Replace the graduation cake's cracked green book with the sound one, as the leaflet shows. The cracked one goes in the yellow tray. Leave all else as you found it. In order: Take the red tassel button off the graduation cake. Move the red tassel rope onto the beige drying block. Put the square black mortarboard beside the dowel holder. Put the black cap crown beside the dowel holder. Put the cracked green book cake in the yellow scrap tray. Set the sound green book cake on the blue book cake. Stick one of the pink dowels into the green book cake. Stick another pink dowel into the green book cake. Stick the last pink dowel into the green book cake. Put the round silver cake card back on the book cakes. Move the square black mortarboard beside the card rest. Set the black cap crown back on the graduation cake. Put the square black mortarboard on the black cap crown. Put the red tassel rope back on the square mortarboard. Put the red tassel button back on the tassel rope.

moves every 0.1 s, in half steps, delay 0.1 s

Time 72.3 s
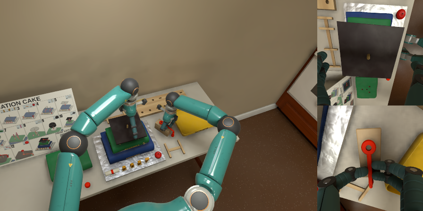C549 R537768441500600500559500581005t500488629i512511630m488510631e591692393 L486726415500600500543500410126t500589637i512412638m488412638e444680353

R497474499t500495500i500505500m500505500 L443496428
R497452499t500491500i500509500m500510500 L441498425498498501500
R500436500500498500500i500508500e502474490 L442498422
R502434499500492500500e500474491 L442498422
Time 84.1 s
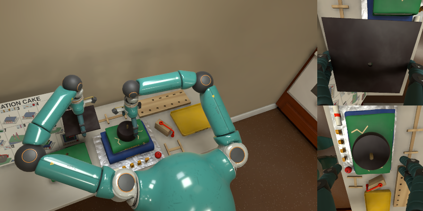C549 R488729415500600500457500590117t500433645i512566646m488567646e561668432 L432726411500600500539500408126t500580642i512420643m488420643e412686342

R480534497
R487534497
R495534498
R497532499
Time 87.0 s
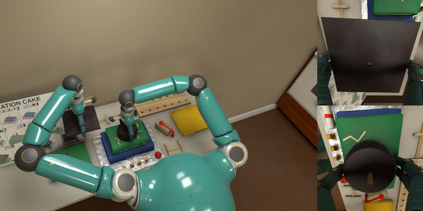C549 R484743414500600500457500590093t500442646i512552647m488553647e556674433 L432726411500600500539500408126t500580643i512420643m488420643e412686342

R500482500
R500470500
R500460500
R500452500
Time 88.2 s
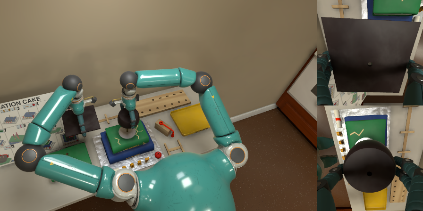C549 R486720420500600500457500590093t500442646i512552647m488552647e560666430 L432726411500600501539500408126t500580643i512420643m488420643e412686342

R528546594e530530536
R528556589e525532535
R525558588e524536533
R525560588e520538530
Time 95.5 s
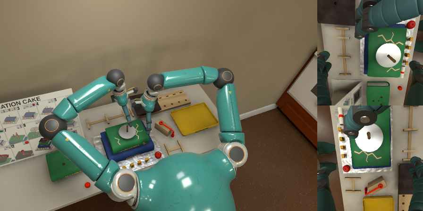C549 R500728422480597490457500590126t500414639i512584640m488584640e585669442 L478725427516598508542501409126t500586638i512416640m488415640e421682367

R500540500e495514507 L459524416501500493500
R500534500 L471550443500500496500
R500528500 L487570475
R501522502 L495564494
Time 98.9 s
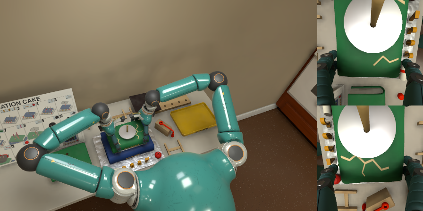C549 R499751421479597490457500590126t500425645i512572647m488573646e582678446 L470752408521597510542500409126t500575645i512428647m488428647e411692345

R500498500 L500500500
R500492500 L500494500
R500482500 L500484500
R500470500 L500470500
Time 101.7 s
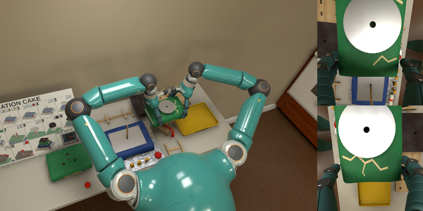C549 R545727448479597489455500589122t500429647i512568648m488568647e632679440 L516728434521597510544500410122t500571647i512432648m488431648e442679391

R574538543e552526478 L576538542
R576538542e548522475 L577538539502498499500
R576540542 L577536539
R576538542 L577536539
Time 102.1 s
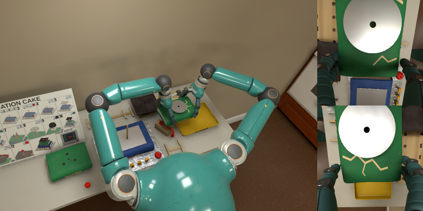C549 R562736458479597489455500589122t500429647i512568648m488568647e644685435 L533737443521597510545499411122t500571647i512432648m488432648e458682402

R576538542499498498500 L577538539t500489503i500514503
R575538545 L576536542e584524527
R574538543 L575536540502498499500e588522522
R573538541t500511503i500488503m500491503 L574534538
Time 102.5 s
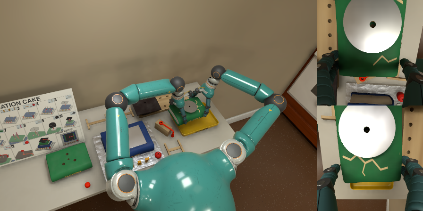C549 R580746468479597489454500589122t500429647i512568648m488568647e652690430 L552747454521597510546499411122t500571646i512432648m488432648e476688410

R558540533 L559538530
R534548518 L535546516
R514548509502500499500 L514544506
R502538504 L503536501
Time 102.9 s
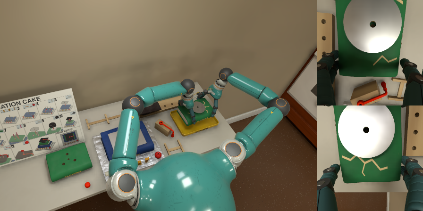C549 R592754475479597489453500589122t500428646i512567648m488568648e656692427 L564755460521597510546499411122t500571646i512432648m488432648e491695413

R500524500 L500524500501500502500
hold
R500500500
hold
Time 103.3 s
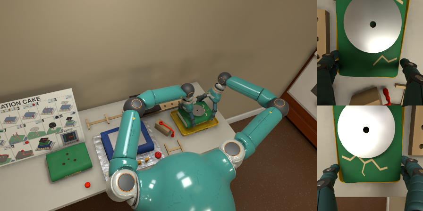C549 R593762476479597490453499588122t500428646i512567648m488568648e656694428 L565762461521597510546500411122t500571646i512432648m488432648e492698413

hold
L499498498
R499500498 L499500498
R499508498 L499508498
R500518500 L500518500
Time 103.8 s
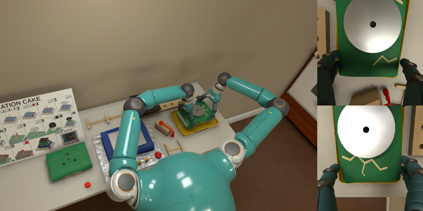C549 R593762476479597490453499588122t500428646i512567648m488568648e656694428 L565762461521597510546500411122t500571646i512432648m488432648e492698413

R500522500497500499500 L500522500
R500522500 L500522500i500515503
R500518500 L499518498
R500512500 L499512498
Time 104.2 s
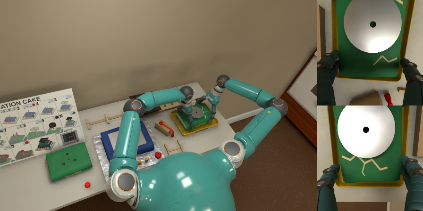C549 R593767476479597489453500588122t500428646i512567648m488568648e655695429 L565768461521597510546499411122t500571646i512432648m488432648e492701414

hold
hold
R502498499 L502498499
hold
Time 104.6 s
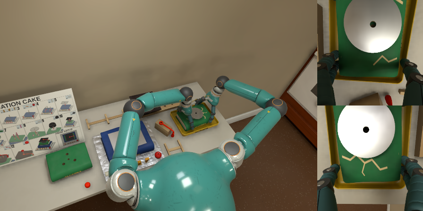C549 R593768476479597489453500588122t500428646i512567648m488568648e655695429 L565769461521597510546499411122t500571646i512432648m488432648e492702414

R500500500500500500500t500508503i500491502m500494501 L500500500t500491503i500511503m500505501
Rt500503501i500497501m500498501 Lt500497501i500504501m500501500
R499498498t500499500i500501500m500501500 L500498500t500501500i500499500m500499500
R499496498t500499500i500502500m500502500 L500496500t500502500i500498500m500498500
R500492500t500498500i500503500m500503500 L500492500t500502500i500497500m500497500
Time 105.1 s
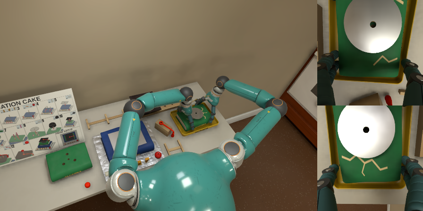C549 R593768476479597489453500588126t500426645i512569648m488570648e655695429 L565769461521597510546499411126t500574646i512430647m488430647e492702414

R500482500t500497499i500503499m500504499 L499482498t500503499i500497499m500496499
R500470500t500491494i500512494m500512494 L499470498t500510494i500488494m500488494
R500458500t500491494 L500458500
R497450499t500494496 L497450499t500506496m500492496
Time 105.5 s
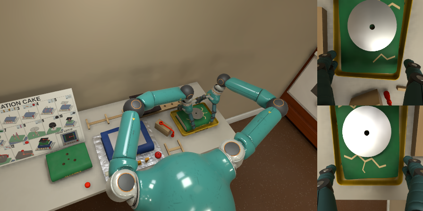C549 R593763476479597489453500588126t500420642i512577645m488577645e655695428 L565764461521597511546500411126t500580643i512423644m488422644e491700414

R484452490e496484497 L484450490m500497498
R466456482 L464456483i500499499
R440458470499500503500 L441458472499500503500
R421458460497500504500 L423456461497500504500e420456481
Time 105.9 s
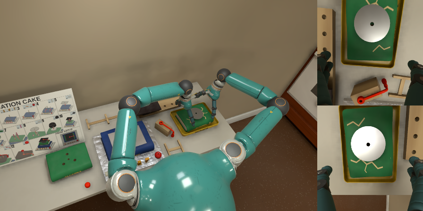C549 R590754474479597489453500588126t500415640i512582642m488583641e655692428 L561754459521597511546500411126t500584640i512417641m488417642e487694412

R413456455497500504500 L414456456497500504500
R411456454497500504500 L412456456497500504500
R411456454497500504500e463476524 L412456456497500504500
R412456456498500505500 L412456456497500504500
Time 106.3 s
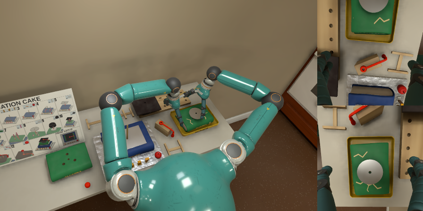C549 R571745464477596488453500588126t500415640i512583642m488583641e649689433 L543745449518598510546500411126t500584640i512417641m488417641e468685407

R412454456 L411456454496500505500
R413456453497500504500 L412456456496500505500e427474450
R411456454497500504500 L412456456e431476446
R412456456498500505500 L412456456497502504500e435482444
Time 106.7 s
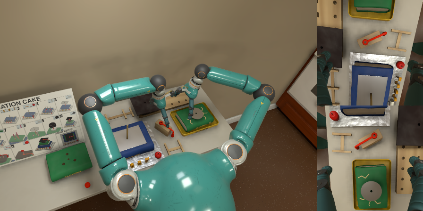C549 R552735454474596486453500588126t500415640i512583642m488583641e637683439 L523735439516598508547500411126t500584640i512417641m488417641e450679397

R411460454498500505500 L411458454496502505500e438488442
R410464452498500505500 L409464455496500505500e437492436
R407476451 L406478454497500504500e437500431
R404488450497502504500 L405488452498500505500e440504427
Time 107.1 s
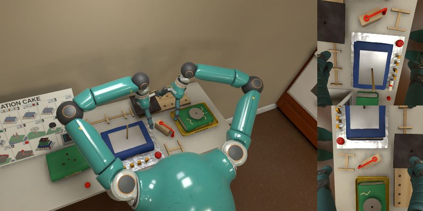C549 R532726443471595485453500588126t500415640i512583642m488583641e622677443 L503726429513599507546500411126t500584640i512417641m488417641e435676383

R403498451498502505500 L404496450496500505500e443510424
R404500450498500505500 L403500451496500505500e444516418
R404500450498500505500 L403500451e452518417
R404500450498500505500 L404500450497500504500e459518416
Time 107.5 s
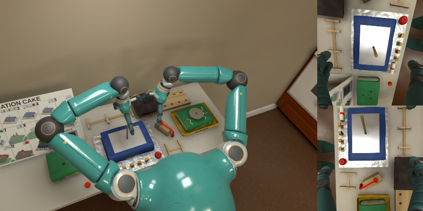C549 R511724432469594484454500589126t500415640i512583642m488583641e603673445 L482725418510599505546500411126t500584640i512417641m488417641e422679365

R404500450498500505500 L404500449497500506500e465518415
R404502450498500505500 L403500451e473518413
R404504450498500505500 L404502450497502504500
R404502449498500505500e409500473 L404502450496502505500
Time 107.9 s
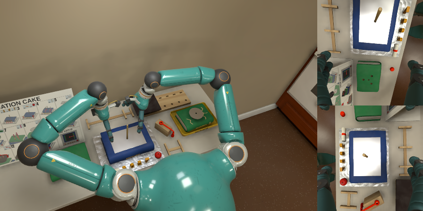C549 R487725419466592482454500589126t500415640i512583642m488583641e583672443 L458725405507600504546500411126t500584640i512417641m488417641e414683346

R404504450498500505500e410498465 L404504450497500506500
R405512452498500505500e414508464 L405512452
R413532455e418524468 L412534456497500504500
R420554458497500504500e424532470 L418554459497500504500
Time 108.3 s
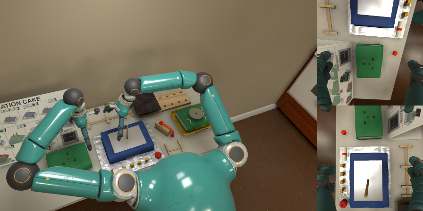C549 R468726410463591481454500589126t500415640i512583642m488583641e562672436 L440726395504600502545500411126t500584640i512417641m488417641e412688327

R426566462498502505500 L425566464497500504500
R430574464498502505500 L430574464
R432576465 L432578465500500504500
R432576465499500503500 L432576465500500504500
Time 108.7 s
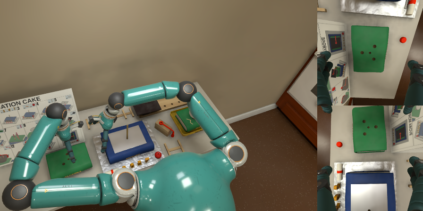C549 R449742400461590480455501589126t500416640i512583642m488583641e546681429 L421743386502600500545499411126t500584640i512417641m488417641e413692313

R438572467 L438570467499500503500
R444564470e452546455 L444564470
R459550478501500502500 L458550479
R472534485 L472534485
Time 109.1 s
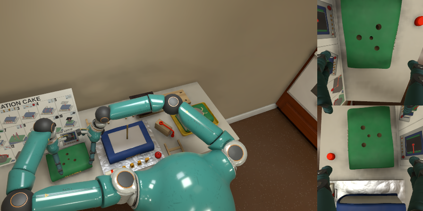C549 R436757392461590479454501589126t500416640i512583642m488583641e533693420 L407758379501600500545500411126t500584640i512417641m488417641e415693306

R486518494 L487516493
L496506497
hold
hold
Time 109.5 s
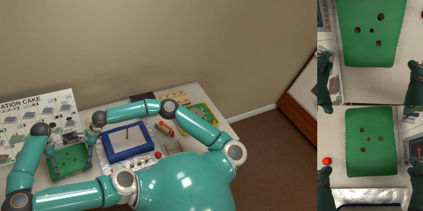C549 R433760391460589479454500589126t500416640i512583642m488583641e529697416 L405761377500600500545500411126t500584640i512417641m488417641e416693304

R496516500t500499499i500502498m500502498 L497514499t500502499i500498499m500498499
R493530499500498500500 L494530497500498500500
R495534498i500502499 L494534497
R497530499m500501500 L497530499
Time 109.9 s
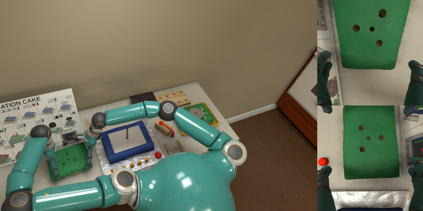C549 R433764391460589479454500589126t500415639i512584640m488584640e529700415 L404764377500600500546500411126t500585639i512416641m488416641e416693305

R500526500t500499500 L500526500
R500522500 L500522500
L500514500
R500504500
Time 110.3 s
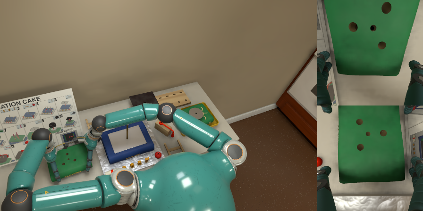C549 R432770391460589479454500589126t500414639i512585640m488585640e528704415 L404770376500600500546500411126t500586639i512416640m488415640e415693306

R500500500
hold
Rt500506503i500495503m500494503 Lt500494503i500504502m500505503
Rt500507504i500494504m500493504 Lt500494504i500505503m500506504
hold
Ri500494503m500495503 Lt500497502i500503502m500506503
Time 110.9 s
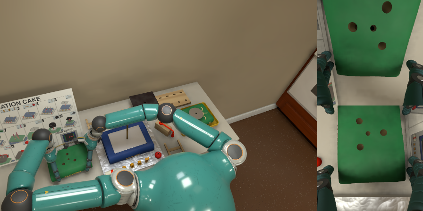C549 R432770391460589479454500589126t500419642i512581643m488580643e528704415 L404771377500600500546500411126t500581642i512419642m488419643e415693306

Rt500502502i500494504m500501500 Lt500496502i500503502m500507503
Rt500503502i500494503 Lt500500499i500504502
Rt500498499i500498501 Lt500501499i500504502m500501500
Rt500504502i500495502m500493503 Li500504502
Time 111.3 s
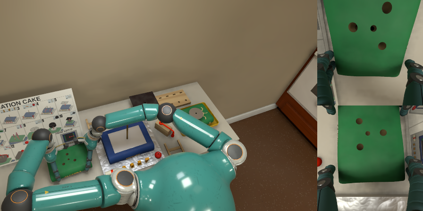C549 R432770391460589479454500589126t500420643i512577646m488581643e528704415 L404771377500600500546500411126t500580643i512423644m488424645e415693306

Rt500510504i500491503m500489505 Li500503502m500499500
Rt500516506i500488504m500486505 Lt500498501i500498499
Rt500515505m500489504 Lt500492504i500502501m500503502
Rt500516505i500487504m500488504 L500500500t500487506i500507503m500509503
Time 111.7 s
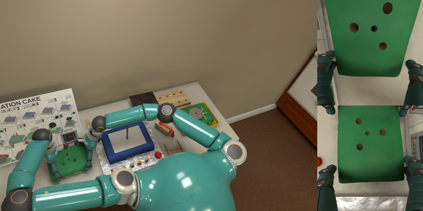C549 R432770391460589479454500589126t500423644i512574646m488576645e528704415 L404771377500600500546500411126t500580642i512424645m488423645e415693306

Lt500484506i500511504m500511504
Ri500487504 Lm500510503
Lt500484505i500513504m500512504
Lt500485505m500512504
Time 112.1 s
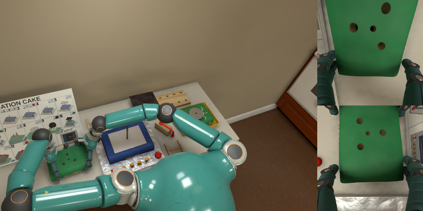C549 R432770391460589479454500589126t500427645i512573647m488574646e528704415 L404770376501600500546500411126t500574645i512427647m488427647e415693306

Li500512504m500512504
L500500500
R499496498 L500496500
R499488498 L500488500
R498476501 L500476500
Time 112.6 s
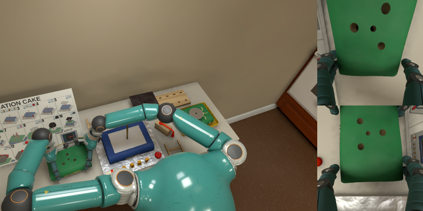C549 R432770391461589479454500589126t500427646i512572647m488573646e528704415 L404770377501600500546499411126t500574646i512429647m488429647e415693306

R500462500 L502464499e502506490
R500450500 L502450499
R500436500e505462497 L501436502
R500422500e506456495 L503422501e503494496
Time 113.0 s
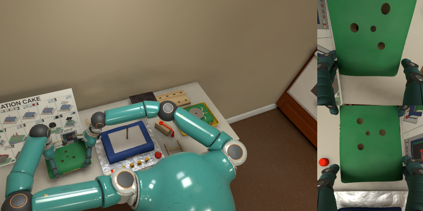C549 R432763391460589479454500589126t500427646i512572647m488573646e528700415 L404763377501600500546500411126t500574646i512429647m488429647e415693304

R505412502e510454497 L506412503e502500499
R522414509e523450513 L522412509e497504508
R539416518e540444529 L541418519
R558430529498502501500e555444546 L560430530
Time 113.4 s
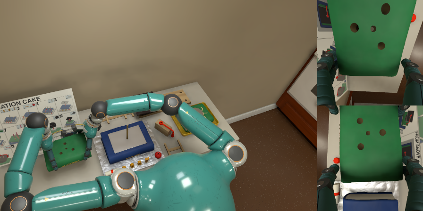C549 R435743392460589480454499589126t500427646i512572647m488573646e531690416 L407743378500600500546500411126t500574646i512429647m488429647e416693304

R571444533 L572444535500502500500
R577450535 L577450535
R576450533 L577450535500502500500
R576452533499502498500 L577450535
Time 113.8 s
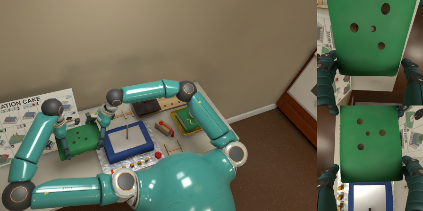C549 R449732399459589480454499589126t500427646i512571647m488572646e545679427 L420732384500600500545500411126t500574646i512429647m488429647e413691313

R577452535e574466534 L577450536
R577454536i500488504m500493503e576470530 L577454536500502500500
R579458536497502499500e578478529 L580458537
R582470536e581486530 L583470538502502499500
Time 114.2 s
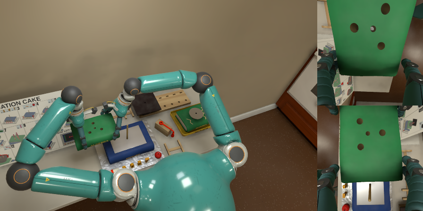C549 R468720407459589480455499589126t500427646i512571647m488573647e562671435 L439721393500600499545499410126t500574646i512429647m488429647e412687327

R586482539499502498500e584492528 L586480539
R586492539e585500526 L586490541501502502500
R583498538e584508524 L584496540
R574498534e574508518 L574496534502502499500
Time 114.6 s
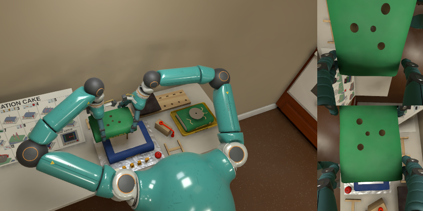C549 R486717416459589481456499590126t500427646i512571648m488573647e581669441 L457718402500600499544500410126t500574646i512429647m488429647e414682344

R561498527 L562498529
R544500520499502498500 L547498521
R530500514 L532498515
R515500508 L517498507e508490512
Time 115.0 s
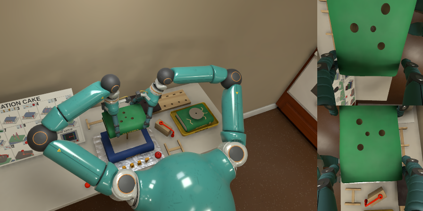C549 R499717421459589481457499590126t500427646i512571648m488572647e595671444 L470717408500600499543499410126t500574646i512429647m488429647e418679357

hold
hold
hold
R497510499498500501500 L497508499
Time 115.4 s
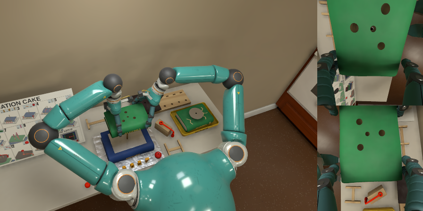C549 R500717422459589481457499590126t500427646i512571648m488572647e597671444 L471718408501600500543499410126t500574646i512429647m488429647e419678359

R497518499 L497516499
R497520499 L497516499t500487504
R497516499 L499514498
R499514498 L500512500
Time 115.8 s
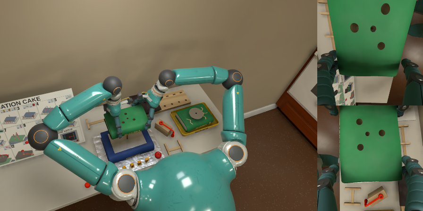C549 R500720422459589481457500590126t500427646i512571648m488572647e597672445 L471721408501600500543499410126t500574646i512429647m488429647e419679358

R500512500 L500510500
L500506500
R497502499
hold
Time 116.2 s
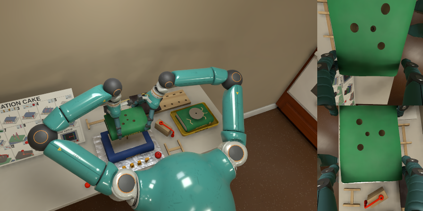C549 R500723422459589481457500590126t500427646i512571648m488572647e597673446 L471723408501600500543499410126t500574646i512429647m488429647e418680358

Ri500489503m500494502
R499502498 L500500500
R499514498 L500514500
R499530498 L500528500
R499540498 L500536500
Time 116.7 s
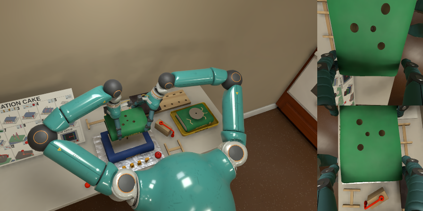C549 R500725422459589481457500590126t500427646i512571648m488572647e597674446 L471726408501600500543499410126t500574646i512429647m488429647e418681358

R500542500e496512505 L500540500
R500544500e496512505 L500542500e496508497
R499542498e495516507 L500542500
R500544500e495516507 L500540500
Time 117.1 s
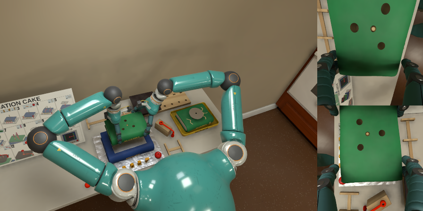C549 R500733422459589481457500590126t500427646i512571648m488572647e597677447 L471734408501600500543499410126t500574646i512429647m488429647e417684358

R500546500 L500544500
R500544500 L500542500
R500540500 L500540500
R502534499 L500534500
